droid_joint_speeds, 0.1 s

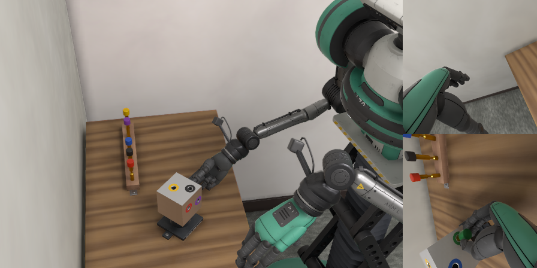R joints -19 10 -1 102 23 -25 128, 464 -212 904, 86 51 -1, 25 -43 -87, 13, tips 16 32 124, 23 61 126, 6 57 125, -10 43 56, -22 42 51. L joints 60 66 -39 113 63 -88 40, 486 295 1241, 0 -1 -100, -100 -5 0, 96, tips 15 12 123, 21 -106 124, 4 -106 125, -13 -107 122, -28 -104 102. Torso joints 419. Base. Camera 819 812 2076, -26 -70 -67, -94 35 1

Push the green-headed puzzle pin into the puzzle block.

[0.16, 0.03, -0.11, -0.12, -0.18, -0.01, 0.22, 1.00, 0.000, 0.000, 0.000, 0.000, 0.000, 0.000, 0.000, 0.000, 0.000, 0.000, 0.000, 0.000, 0.000, 0.000, 0.000, -0.01, 0.00, 0.00, 0.00, 0.00, 0.01, 0.00, 0.00, 0.000, 0.000, 0.000, 0.000, 0.000, 0.000, 0.000, 0.000, 0.000, 0.000, 0.000, 0.000, 0.000, 0.000, 0.000, 0.004, 0.000, 0.000, 0.00]
